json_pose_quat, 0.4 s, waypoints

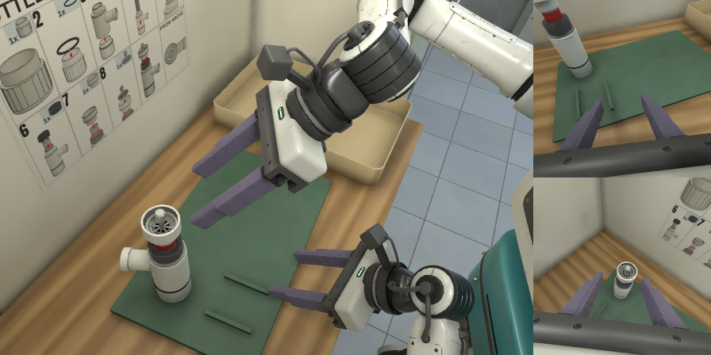R 531 -46 289, 65 18 -74, 26 -96 -1, 70. L 402 -79 67, 71 -30 -64, -39 -92 0, 70. Base. Camera 423 278 711, 7 -65 -75, -98 -18 7
{"right": {"position": [0.531, -0.046, 0.289], "rotation": [0.051, -0.923, -0.123, -0.360], "gripper": 0.070}, "left": {"position": [0.402, -0.079, 0.067], "rotation": [0.085, 0.887, -0.180, 0.416], "gripper": 0.070}, "base": [0.000, 0.000, 0.000]}

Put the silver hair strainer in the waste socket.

{"right": {"position": [0.493, -0.047, 0.300], "rotation": [0.078, -0.906, -0.188, -0.372], "gripper": 0.090}, "left": {"position": [0.402, -0.080, 0.067]}}
